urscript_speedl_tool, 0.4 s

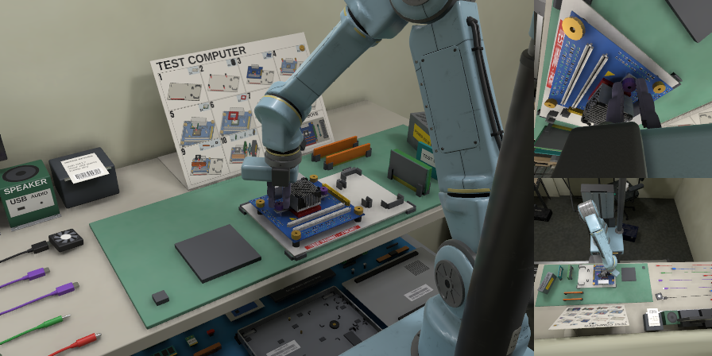R 20 558 868, 0 100 0, -99 0 16, 17. Base. Camera 625, -1 50 86, 100 2 0

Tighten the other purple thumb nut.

speedl(in_tool([0.017, 0.008, 0.000, 0.00, 0.00, 2.08]), a=5)
rq_move(230)
set_base([0.000, 0.000, 0.000])
